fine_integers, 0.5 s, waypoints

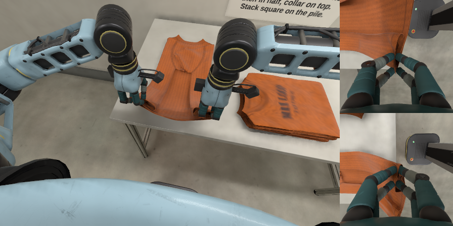R 368 -48 998, 0 1 -100, -100 0 0, 0, tips 19 -6 131, 19 8 132, -19 5 132, -19 -11 130. L 368 172 998, 0 0 -100, -100 0 0, 0, tips 18 5 132, 19 -11 132, -19 -10 132, -19 7 132. Base. Head 12 60. Camera 117 14 1395, 49 10 -87, 20 -98 0
36841,-4806,99797,-22122,22212,32,0,1851,-559,13097,1857,751,13209,-1857,507,13178,-1857,-1087,13024,36841,17184,99751,-22152,22258,-8,0,1816,475,13170,1857,-1090,13225,-1857,-973,13170,-1857,660,13218,0,0,0,2024,10514

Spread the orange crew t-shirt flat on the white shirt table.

37027,-4812,99733,-22129,22223,50,0,1859,697,12467,1857,-1432,12028,-1857,-1581,12011,-1857,778,12171,37027,17184,99692,-22158,22265,8,6,1821,-1032,12397,1857,1270,12061,-1857,1203,12008,-1857,-1600,11942,5693,-1,0,2007,10506
